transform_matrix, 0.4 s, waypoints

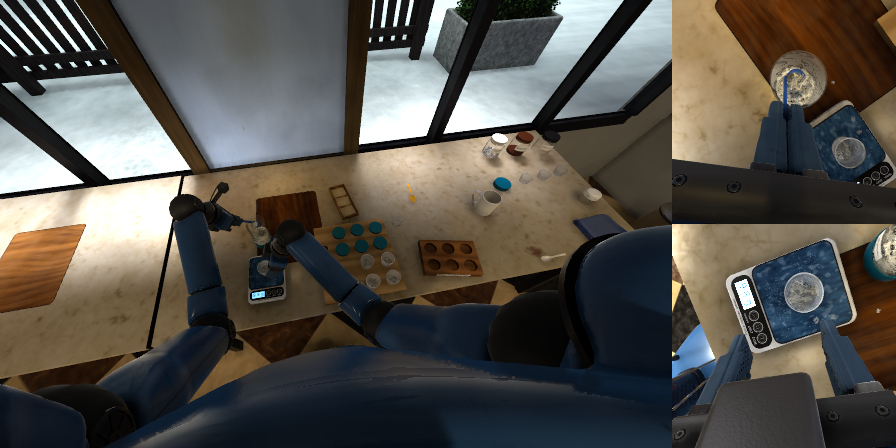R 460 140 159, 7 41 -91, 98 -17 0, 66. L 616 240 218, 38 -26 -89, -70 -71 -10, 6. Base. Head -10 57. Camera 98 -12 922, 53 -10 -84, -18 -98 0
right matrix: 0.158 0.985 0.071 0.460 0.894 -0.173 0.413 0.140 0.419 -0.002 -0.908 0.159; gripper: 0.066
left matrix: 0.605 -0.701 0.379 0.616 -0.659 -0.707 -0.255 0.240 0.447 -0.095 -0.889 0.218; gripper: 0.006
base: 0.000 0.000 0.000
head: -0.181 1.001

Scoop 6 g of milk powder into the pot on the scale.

right matrix: 0.161 0.984 0.072 0.461 0.892 -0.176 0.415 0.139 0.422 -0.003 -0.907 0.159
left matrix: 0.639 -0.709 0.297 0.600 -0.697 -0.698 -0.166 0.230 0.325 -0.101 -0.940 0.261; gripper: 0.000
base: 0.000 0.001 0.000
head: -0.181 1.000
